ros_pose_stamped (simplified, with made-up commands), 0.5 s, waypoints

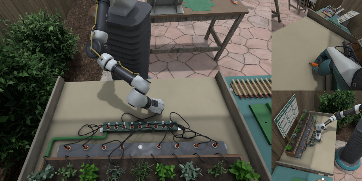R 408 -494 19, -7 17 -98, 92 39 0, 3, tips 15 34 125, 15 61 126, 7 44 74, -9 40 66, -21 39 59. Base. Camera 490 -871 758, -27 50 -83, 91 42 -4
pose: {position: {x: 0.4079, y: -0.4944, z: 0.0195}, orientation: {x: -0.552, y: -0.829, z: -0.052, w: 0.075}}
gripper: {position: 0.0030}
thumb: {thumb_x: 0.0151, thumb_y: 0.0345, thumb_z: 0.1251}
index: {index_x: 0.0153, index_y: 0.0611, index_z: 0.1259}
middle: {middle_x: 0.0066, middle_y: 0.0439, middle_z: 0.0744}
ring: {ring_x: -0.0094, ring_y: 0.0401, ring_z: 0.0658}
little: {little_x: -0.0210, little_y: 0.0391, little_z: 0.0594}
base: {forward: 0.0000, left: 0.0000, turn_left: 0.000}

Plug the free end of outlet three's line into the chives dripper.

pose: {position: {x: 0.4079, y: -0.4944, z: 0.0194}, orientation: {x: -0.552, y: -0.829, z: -0.052, w: 0.075}}
gripper: {position: 0.0000}
thumb: {thumb_x: 0.0161, thumb_y: 0.0435, thumb_z: 0.1221}
index: {index_x: 0.0173, index_y: 0.0521, index_z: 0.1229}
middle: {middle_x: 0.0066, middle_y: 0.0441, middle_z: 0.0691}
ring: {ring_x: -0.0095, ring_y: 0.0400, ring_z: 0.0604}
little: {little_x: -0.0202, little_y: 0.0402, little_z: 0.0551}
base: {forward: -0.0001, left: -0.0001, turn_left: 0.000}
